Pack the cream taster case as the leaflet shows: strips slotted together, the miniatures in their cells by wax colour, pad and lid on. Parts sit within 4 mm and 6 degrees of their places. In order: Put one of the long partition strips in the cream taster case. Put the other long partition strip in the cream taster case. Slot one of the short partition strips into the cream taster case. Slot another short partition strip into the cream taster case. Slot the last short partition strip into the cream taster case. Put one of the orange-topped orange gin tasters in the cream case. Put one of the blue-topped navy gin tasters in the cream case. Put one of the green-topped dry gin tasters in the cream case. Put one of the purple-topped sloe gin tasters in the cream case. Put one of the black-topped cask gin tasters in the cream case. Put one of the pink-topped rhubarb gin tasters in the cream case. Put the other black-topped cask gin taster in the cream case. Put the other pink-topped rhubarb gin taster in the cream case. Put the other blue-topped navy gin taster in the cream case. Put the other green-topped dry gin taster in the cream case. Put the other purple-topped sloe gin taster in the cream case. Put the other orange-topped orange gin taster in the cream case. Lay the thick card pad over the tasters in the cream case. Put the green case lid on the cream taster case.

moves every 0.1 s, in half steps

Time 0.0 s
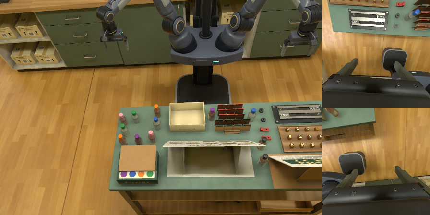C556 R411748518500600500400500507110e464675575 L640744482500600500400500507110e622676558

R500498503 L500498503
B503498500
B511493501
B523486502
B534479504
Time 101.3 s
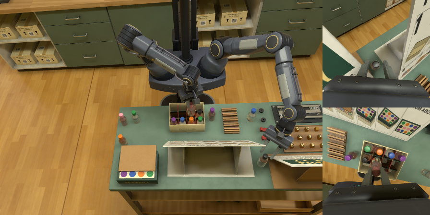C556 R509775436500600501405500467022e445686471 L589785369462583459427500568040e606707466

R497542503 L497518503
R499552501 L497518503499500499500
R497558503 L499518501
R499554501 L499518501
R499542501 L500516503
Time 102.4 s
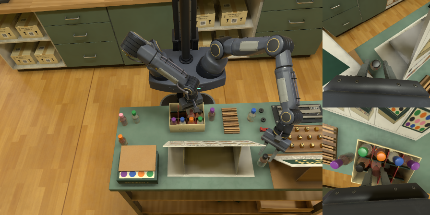C556 R509791436500600501405500467022e449691464 L589792369463583459427501568040e607710464

L499498501
hold
hold
hold
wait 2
R497490503 L497488503
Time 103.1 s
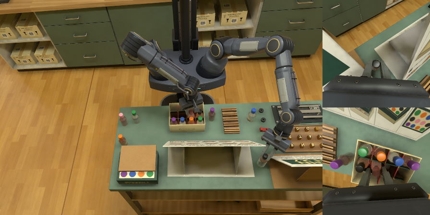C556 R509791436500600501405500467033e449691464 L589792369462583459427501568022e607710464

R497478503500500500507 L497474503
R493462501 L497446503
R484450501500502500500 L499420501499498501500
R460448502500508500500 L499388501499496501500
R432456504500512500500e448480542 L499370501500494500500
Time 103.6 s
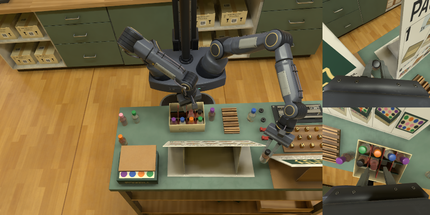C556 R505782436500600501405500469040e444687470 L589777369463583458426500567022e604703468

R401474504500518500500e435482551 L499358501500494500500
R380488502500522500500 L499354501500494500500
R371494502500524500500 L496358504500494500500
R367496503500524500500 L489366508500494500500
R366498505500526500500 L467390521500494500500
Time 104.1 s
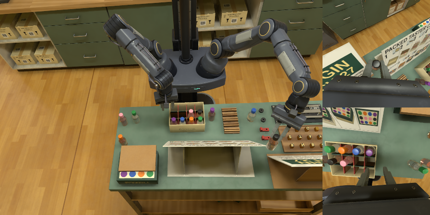C556 R475778436501600500401501488040e429682487 L589741369465583456422500563022e597694473

R364496503501526501500 L444416534500492500500
R370496503500524503500 L416452554500492500500
R366496502499524501500 L397476569499494501500
R367496503499526501500 L383492577499494501500
R367496503500526500500 L378498581500494500500
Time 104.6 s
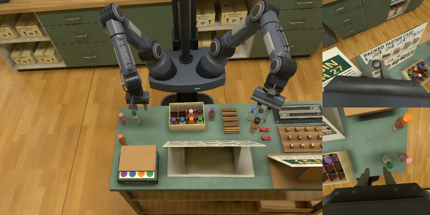C556 R441778437501600500401501511040e423679502 L567729383468582453418500557022e590682489

R374502502501524501500 L377502580501494499500
R385508502500520503500 L378510581500494500500
R416516503499516501500 L384522579501494501500
R446522502499510501500 L390536576501494501500
R473522501 L391550572501494501500
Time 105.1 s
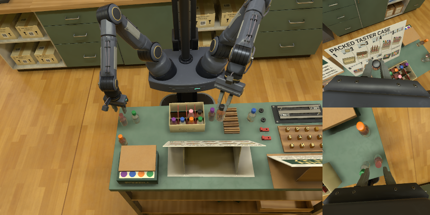C556 R415781437501600500404500527040e420680503 L536734403471583452415501552022e585676502

R490518501501502501500 L391560572500494500500
L394562572500494500500
L396562570501494501500
L393564573501492501500
L396564570501492501500
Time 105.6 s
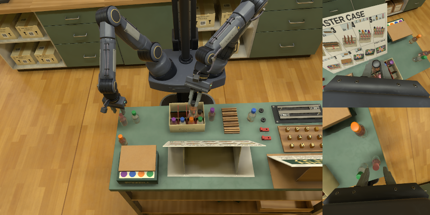C556 R414783437500600501404500528040e419681502 L507750421474583450412501547022e579675497

L401564568499494501500e440500447
L410564562499494501500e432504449
L430560548e431504458
L453550535501496501500e441506471
L477536519e462504481
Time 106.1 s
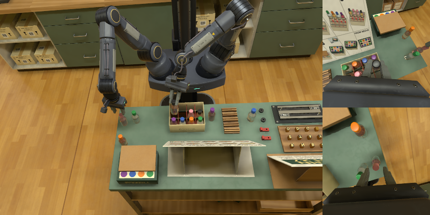C556 R414783437500600501404500528040e419681502 L486767435476583449410501543022e563676486

L493524510e479504490
L501510501
hold
hold
L503498503
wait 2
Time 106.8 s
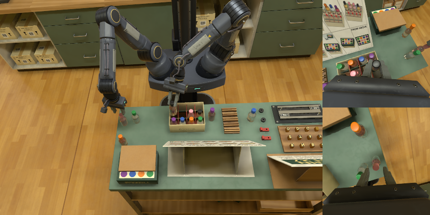C556 R414783437500600501404500528040e419681502 L485770435476583449409500543022e560676485

R504498501
L504498501
R504498501
L504498501
hold
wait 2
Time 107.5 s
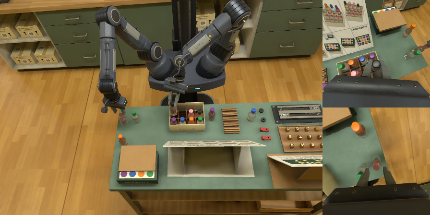C556 R414783437500600501404500528040e419681501 L485770435476583449409500543022e560676485

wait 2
R503500503 L503502503
R501504504497500500500 L503506503
R501508504 L503516503
R501512504 L500524503
R503516503 L501534501
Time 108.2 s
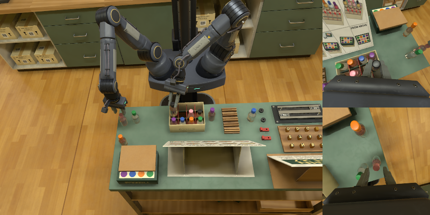C556 R414785437500600500404500528040e419681501 L485773436476583449409500543022e558677484

R501518501 L501542501
R503518503 L503552503
R503518503 L503560503
R501518501 L503556503
R501516501 L501542501
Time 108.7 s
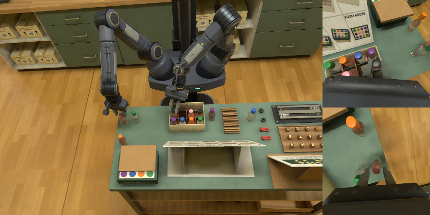C556 R414790437500600500404500528040e418682499 L485787435476583449409500543022e549680478

R501512501 L501526504
R501506501 L503512503
hold
hold
R503498503500500500460 L501498501500500500511
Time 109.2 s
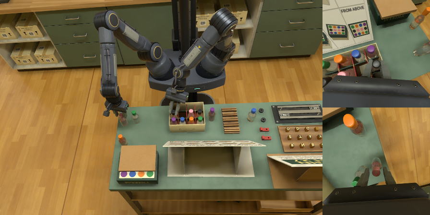C556 R414792437500600500404500528040e417683497 L485791436476583449410500543022e546681477

hold
hold
hold
hold
hold
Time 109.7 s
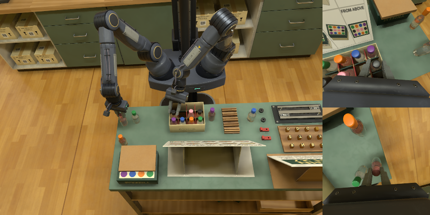C556 R414792437500600500404500528022e417683498 L485791436476583449410500543033e546681477

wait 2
R501490501 L503490503
R501478501 L504478501500500500507
R510456496499498501500 L510460502
R520436489499496501500 L523450500503496500500
R540418478500490500500 L550450499507492499500
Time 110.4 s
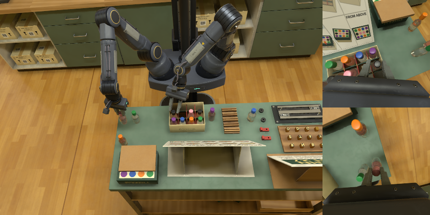C556 R416784436500600499404500527022e420681501 L487784435477583450409500542033e553678480

R557412470500486500500 L579462499513488499500
R573410460500482500500 L612476498518482499500
R586412459500480500500 L633488497523476498500
R600432471500478500500e505502485 L643498498524474496500
R609452486499478499500 L643498498524474496500
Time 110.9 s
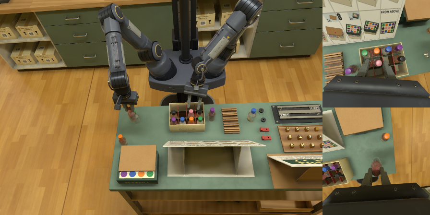C556 R435763427500600500401500511022e423680501 L515778434486591461403496525040e575676491

R620472506499480499500 L646498498524474496500
R628486518500480500500 L644498497524476496500
R631496526500478500500 L644498497524476496500
R634500526500478500500 L647498497524474496500
R633500525500478500500 L643496498523474498500
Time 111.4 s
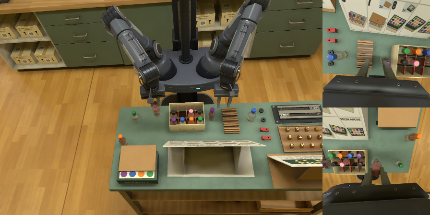C556 R468759431500600499400500492022e427679495 L553778434495598479400495502040e585676503

R631502526501478499500 L643498498524474496500
R614512523500480497500 L634500498523476495500
R593526519499484499500 L622506499521480496500
R563540514499486499500 L596516499516484496500
R537544509500490500500 L565524501511488497500
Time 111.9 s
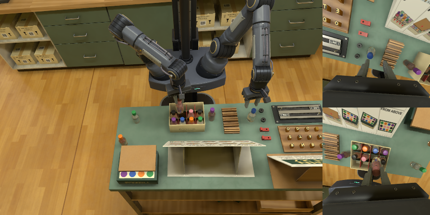C556 R495765436500600499403500475022e436682482 L586779433499600498402498481040e588678500

R514536506 L532522502
R503522503e499508484 L510516502
R497510503 L501508501
L499502501
hold
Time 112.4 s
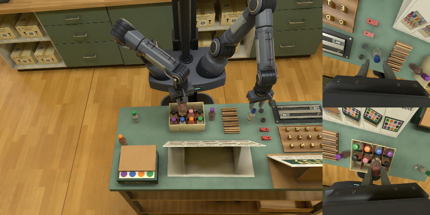C556 R497771436500600499404500473022e437683478 L590783433500600500402500479040e589679497

hold
hold
hold
R496498501 L496498501
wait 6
R500502503 L499500501
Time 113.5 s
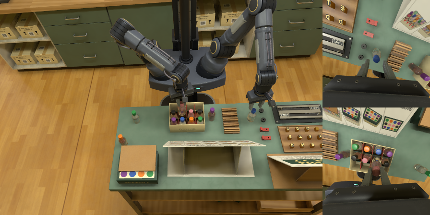C556 R497771436500600499404500473022e437683478 L590783433500600500402500479040e589679497

R500506503501498499500 L499504501
R500516503 L497508503500498500500
R499524501 L497512503
R499534501 L497516503
R497542503 L499518501
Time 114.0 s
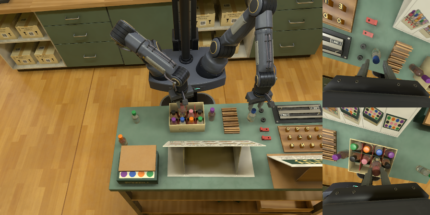C556 R497776436500600500404500473022e438684476 L589786433500600500402500478040e589679495

R500552503 L499518501
R500558503 L500518503
R500554503 L500518503
R499542501 L500518503
R499526501 L499512501
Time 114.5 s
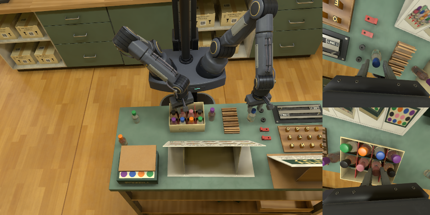C556 R497790436500600500404500473022e440688470 L589791433500600500402500478040e590681492

R499512501 L499506501
L499502501
hold
R500500503501500499500
R500500503501500499511 L499498501499500499460
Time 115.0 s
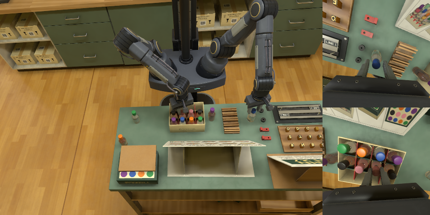C556 R497791436501600500404501473022e441688469 L589793433500600500402500478040e590681491

hold
hold
hold
R499500501
hold
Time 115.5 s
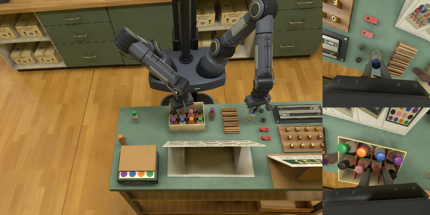C556 R497792436501600501404501473033e441689469 L589793433500600500402500478022e590681491

hold
hold
R497490503 L499490501
R497478503500500500507 L497478503
R494462503 L486460508500502500500
R486450503500504500500 L473446515500506500500
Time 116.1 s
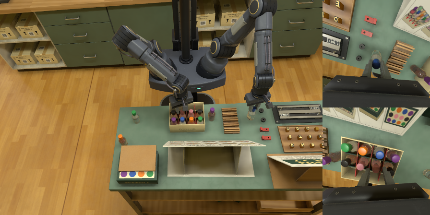C556 R496786436501600501404501473040e440687471 L588787434500600500402500479022e589680494

R462448504500508500500 L447438526500512500500
R435458505500512500500 L424438540500518500500
R405474505499518501500 L403442549500522500500
R382486508499524501500 L390446553500524500500
R373494509500526500500 L384450556503526500500
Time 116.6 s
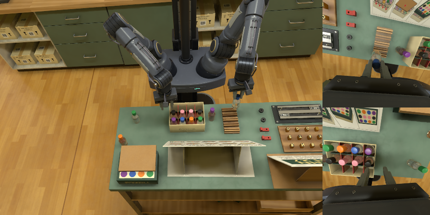C556 R474778438501600500401501488040e430682486 L565772445501600499400501497022e586676509

R370496509500526500500 L382454553501526501500
R371496508500526503500 L381462538501526501500
R370496509500526503500 L374470525501526501500
R380500508500524500500 L373484506501526501500
R390506507500522500500 L366492493500526500500
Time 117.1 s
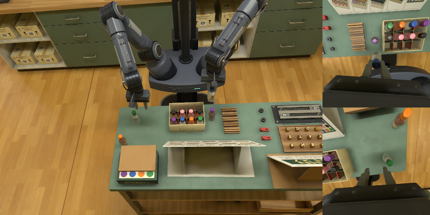C556 R442778439501600500401501511040e424679503 L533765451501600500402501520022e584675505

R419514506500516503500 L374502485499524501500
R443520505500512503500 L381508484500524503500
R473522504 L411518489500518503500e456514423
R491518503 L438524493500512500500
L470524498
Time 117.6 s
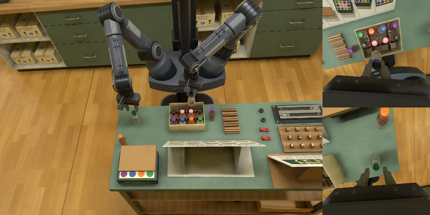C556 R431783440500600500402500518040e422679503 L509769448501600500407501536022e572678484

L492516500
L501508501500500503500
hold
hold
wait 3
R503500503 L504500501
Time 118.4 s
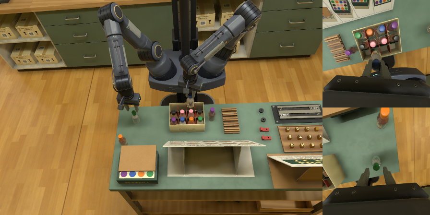C556 R431783440500600500402500518040e422679503 L509771447500600500407500536022e571679482

hold
hold
R501498501
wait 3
R501498501
hold
hold
R501500501 L503500503
R500504503 L501506501
R501510504 L501516501
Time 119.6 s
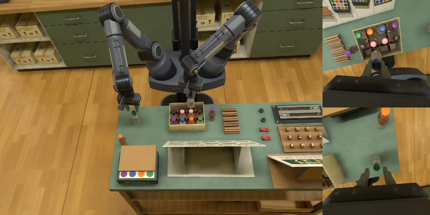C556 R432783440500600500402500518040e422679503 L509771447500600500407500536022e571679482

R501514504 L500524503
R501516504e490508493 L500534503
R500516503499502499500 L501542501
R500518503 L501554501
R500518503500500500500 L501558501
